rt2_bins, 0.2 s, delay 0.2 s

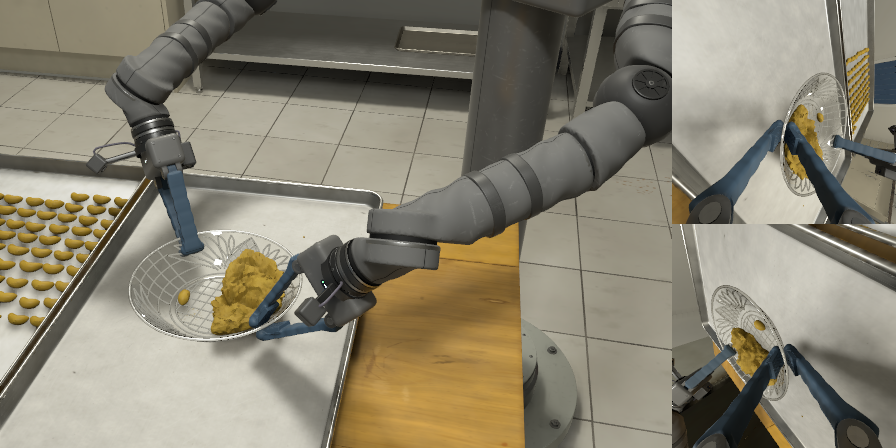R 690 -102 40, 19 62 -76, -23 -72 -65, 2. L 723 103 39, 32 -63 -71, -4 -76 65, 2. Camera 1168 659 708, -59 -56 -58, -69 72 0

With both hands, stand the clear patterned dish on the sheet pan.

0 128 128 128 128 128 128 207 128 128 128 128 128 128 255
